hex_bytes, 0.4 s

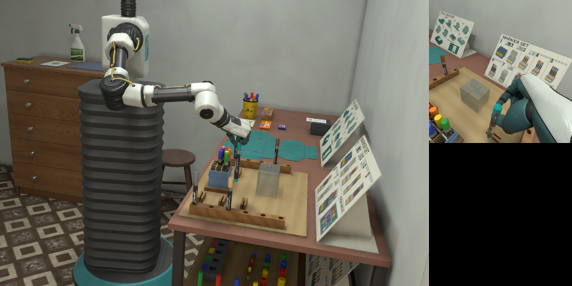R 120 479 1423, 11 88 46, 99 -15 5, 4, tips 15 34 124, 16 60 125, 7 45 63, -10 43 56, -22 42 51. Base. Camera 731, 2 32 95, 100 -7 0

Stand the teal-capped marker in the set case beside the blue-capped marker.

9E968C8429AC8804D4FFF800800800800800800800800800800800800800800800800800800
